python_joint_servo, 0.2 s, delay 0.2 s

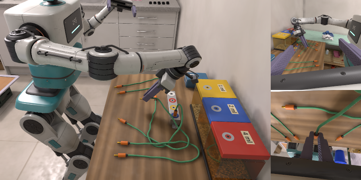R joints 91 21 -98 52 -59 108 -138, 473 -162 76, -54 16 -82, -17 -98 -7, 12. L joints -8 51 46 115 -37 89 -33, 313 280 306, 19 -98 -7, -95 -20 24, 128. Torso joints 311. Base. Camera 482 -857 603, -7 81 -58, 100 9 1
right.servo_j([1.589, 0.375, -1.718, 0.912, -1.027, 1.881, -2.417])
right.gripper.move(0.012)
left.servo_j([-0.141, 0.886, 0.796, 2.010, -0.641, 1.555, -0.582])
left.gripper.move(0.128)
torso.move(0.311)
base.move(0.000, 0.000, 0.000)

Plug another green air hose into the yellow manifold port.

right.servo_j([1.727, 0.612, -1.693, 1.378, -1.219, 1.527, -2.363])
right.gripper.move(0.000)
left.servo_j([-0.143, 0.883, 0.796, 2.011, -0.643, 1.557, -0.585])
torso.move(0.312)
